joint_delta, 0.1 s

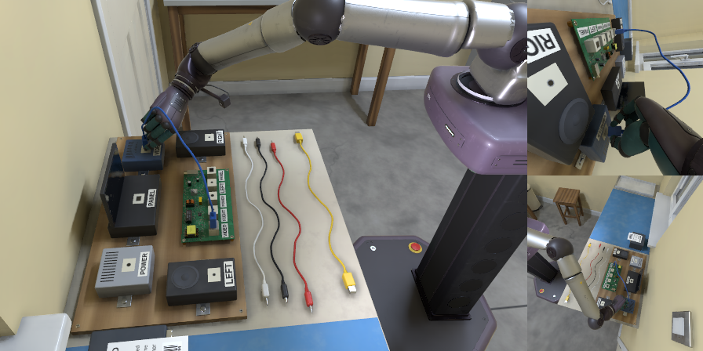R joints 2 85 -42 52 -65 -77 6, 765 -69 67, 71 11 -70, -6 99 10, 3, tips 7 35 123, 17 62 126, 6 45 62, -10 43 56, -22 42 50. Torso joints 709. Base. Camera 545 690 656, -5 -74 -68, -100 4 3

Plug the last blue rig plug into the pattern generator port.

R501506500495498504502497t510526490i504471486m500500500r500500500l500500500 B500500500
